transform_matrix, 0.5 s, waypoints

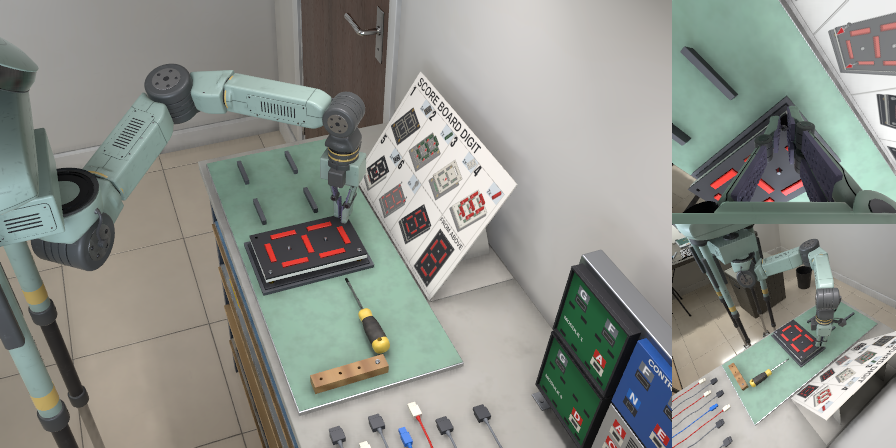R 763 40 65, 0 0 -100, 76 -65 0, 8. Base. Camera 333 -1082 1115, 26 69 -67, 94 -34 0
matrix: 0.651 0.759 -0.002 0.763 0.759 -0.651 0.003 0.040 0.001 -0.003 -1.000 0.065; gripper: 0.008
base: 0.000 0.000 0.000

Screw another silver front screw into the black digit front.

matrix: 0.938 -0.347 0.002 0.765 -0.347 -0.938 0.004 0.033 0.001 -0.005 -1.000 0.066; gripper: 0.000
